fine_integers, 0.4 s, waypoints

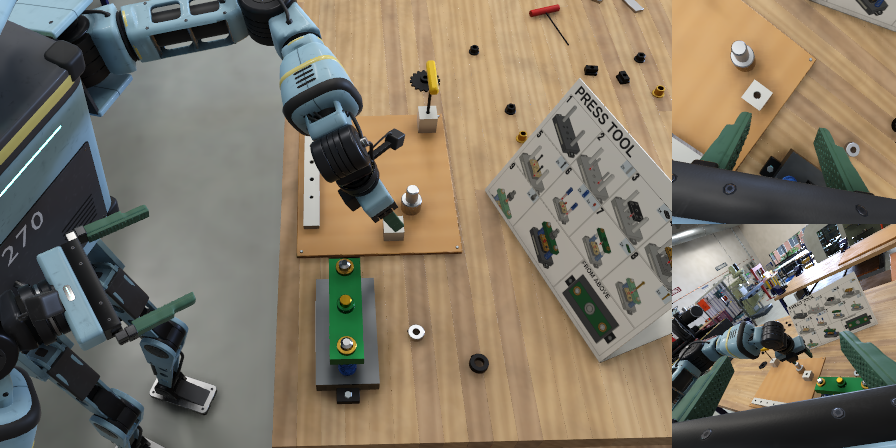R 410 -86 454, 56 83 -9, 77 -55 -33, 110. L 570 282 162, 29 29 -91, 73 -68 1, 66. Base. Camera 771 -382 1102, -24 52 -82, 93 38 -3
40983,-8612,45443,-17655,-5907,-13421,11000,56964,28200,16171,-26790,-11753,-5822,6566,0,0,0

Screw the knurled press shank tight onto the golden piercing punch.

40985,-8635,45443,-17651,-5906,-13422,11000,57457,35149,14292,-24557,-17264,-2941,6566,-5,16,0
